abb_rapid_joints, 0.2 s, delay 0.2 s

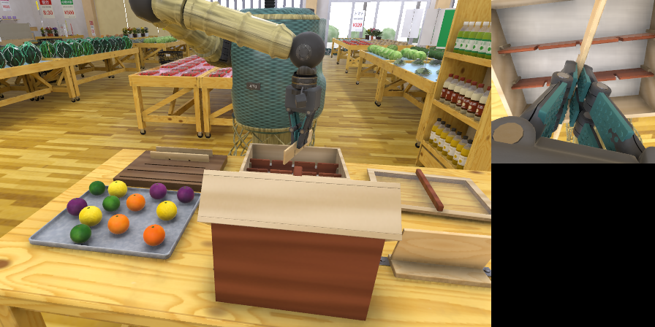R joints 111 -2 77 98 110 74 -80, 552 299 129, 0 -1 -100, -9 -100 1, 4. Torso joints 559. Base. Camera 1325 509 423, -82 -40 -42, -44 90 0
MoveAbsJ [110.6,-2.3,76.7,97.8,109.5,74.4,-79.8], vmax, fine, tool0;
g_MoveTo 4.1;
Set_torso [558.7];
Set_base [0.0,0.0,0.0];

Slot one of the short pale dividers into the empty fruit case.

MoveAbsJ [108.9,-7.8,78.0,93.3,108.5,75.0,-88.0], vmax, fine, tool0;
g_MoveTo 0.0;
